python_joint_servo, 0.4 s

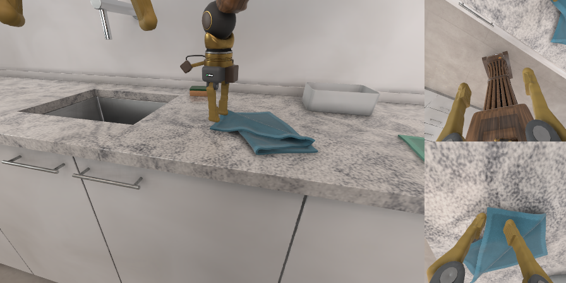R joints 117 17 12 69 -28 -49 -22, 585 -319 1031, 2 -4 -100, 51 -86 5, 36. L joints 122 2 75 83 123 82 -105, 426 -59 1225, 0 0 -100, 0 -100 0, 100. Torso joints 534. Camera 170 -47 1205, 76 -46 -47, -52 -86 1
right.servo_j([2.039, 0.294, 0.216, 1.198, -0.480, -0.855, -0.385])
right.gripper.move(0.036)
left.servo_j([2.128, 0.031, 1.310, 1.447, 2.142, 1.433, -1.839])
left.gripper.move(0.100)
torso.move(0.534)

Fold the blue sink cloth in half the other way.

right.servo_j([1.978, 0.287, 0.214, 1.179, -0.482, -0.805, -0.387])
right.gripper.move(0.025)
